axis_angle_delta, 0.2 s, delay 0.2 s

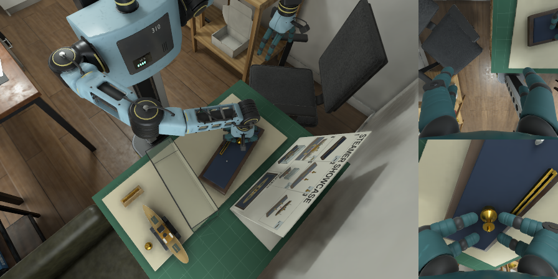R 485 96 857, -7 8 -99, -72 -70 0, 27, tips 18 -22 109, 19 22 109, -19 21 109, -19 -22 109. L 378 366 1083, 0 0 -100, 0 -100 0, 112, tips 19 66 131, 19 -66 131, -19 -66 131, -19 66 131. Base. Camera 702 -278 1687, -32 30 -90, 69 72 0

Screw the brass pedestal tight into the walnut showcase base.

right position: 0.0 0.0 0.0; rotation: -0.17 -0.09 -0.98 0.1; gripper: 1.5; thumb: 0.0 0.7 0.0; index: 0.0 -0.5 0.0; middle: 0.0 -0.8 0.0; ring: 0.0 0.8 0.0
base: 0.0 0.0 0.0
